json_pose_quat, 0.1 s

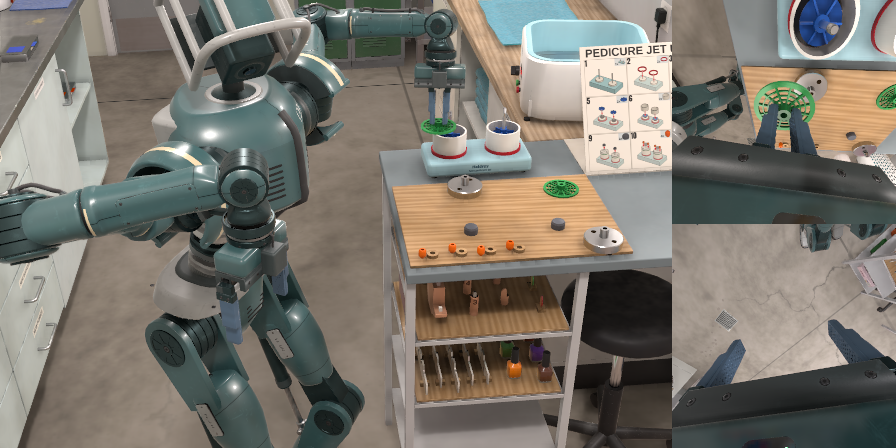R 299 -376 291, 0 0 -100, 0 100 0, 110. L 210 523 174, 7 -20 -98, 95 33 0, 17. Base. Camera 873 -1181 1040, -41 74 -53, 89 46 -4
{"right": {"position": [0.299, -0.376, 0.291], "rotation": [0.000, 0.000, -1.000, 0.002], "gripper": 0.110}, "left": {"position": [0.210, 0.523, 0.174], "rotation": [0.090, 0.577, 0.809, -0.063], "gripper": 0.017}, "base": [0.000, 0.000, 0.000]}

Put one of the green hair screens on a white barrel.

{"left": {"position": [0.205, 0.572, 0.189], "rotation": [0.087, 0.530, 0.842, -0.056], "gripper": 0.012}}
